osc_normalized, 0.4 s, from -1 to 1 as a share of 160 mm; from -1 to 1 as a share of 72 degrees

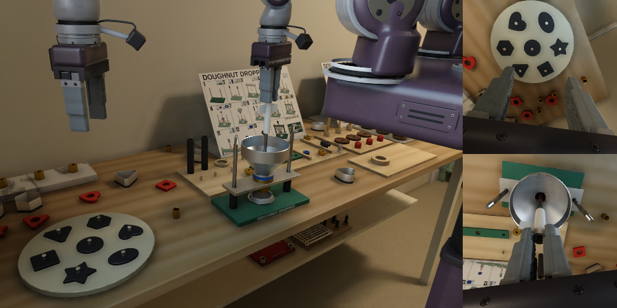R 327 83 289, 0 -1 -100, -9 100 -1, 14. L 406 480 296, 0 1 -100, -64 77 0, 61. Base. Camera -169 740 480, 63 -68 -38, -72 -69 3

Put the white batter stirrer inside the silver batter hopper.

[-0.001, -0.001, -0.284, 0.000, 0.000, 0.000, 0.79, 0.000, 0.000, 0.000, 0.000, 0.000, 0.000, -0.29, 0.000, 0.000, 0.000]
